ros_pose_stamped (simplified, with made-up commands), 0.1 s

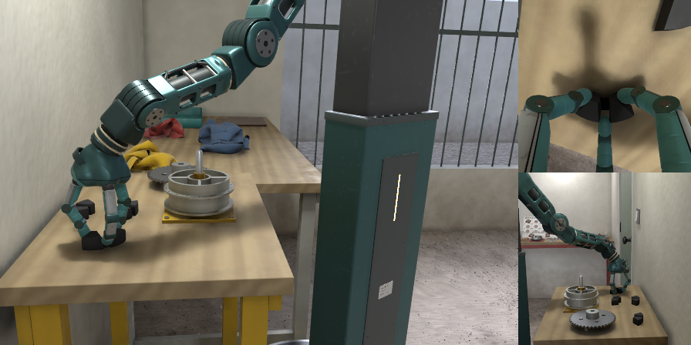R 61 527 23, -3 5 -100, -53 -84 -3, 39, tips 0 -28 152, 24 14 152, -24 14 152. Base. Camera -690 750 346, 77 -58 -27, -60 -80 3
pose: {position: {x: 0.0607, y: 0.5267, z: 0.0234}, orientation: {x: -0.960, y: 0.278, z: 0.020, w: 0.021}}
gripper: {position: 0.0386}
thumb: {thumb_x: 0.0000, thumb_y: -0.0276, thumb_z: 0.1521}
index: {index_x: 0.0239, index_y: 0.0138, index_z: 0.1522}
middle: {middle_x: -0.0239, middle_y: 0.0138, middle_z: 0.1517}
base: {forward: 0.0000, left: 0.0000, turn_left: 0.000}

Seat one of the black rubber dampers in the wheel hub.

pose: {position: {x: 0.0607, y: 0.5271, z: 0.0262}, orientation: {x: -0.960, y: 0.278, z: 0.023, w: 0.027}}
gripper: {position: 0.0236}
thumb: {thumb_x: 0.0000, thumb_y: -0.0222, thumb_z: 0.1496}
index: {index_x: 0.0165, index_y: 0.0097, index_z: 0.1487}
middle: {middle_x: -0.0178, middle_y: 0.0103, middle_z: 0.1493}
